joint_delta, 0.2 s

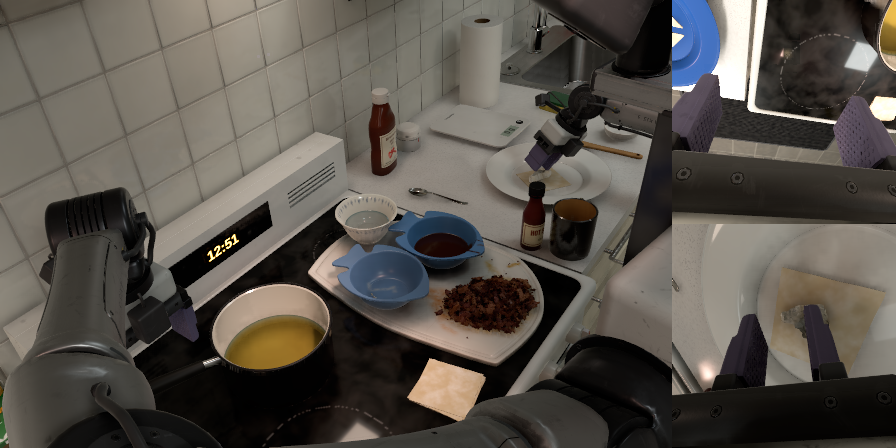R joints 41 67 -37 87 -95 69 17, 563 -493 967, 41 28 -87, -7 -94 -34, 33. L joints -16 119 20 105 -63 85 35, 430 455 1187, 0 0 -100, 21 -98 0, 94. Torso joints 422. Base. Camera -90 550 1677, 66 -48 -58, -64 -77 -10

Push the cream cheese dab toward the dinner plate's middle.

R481511502518489472535500 B500500500
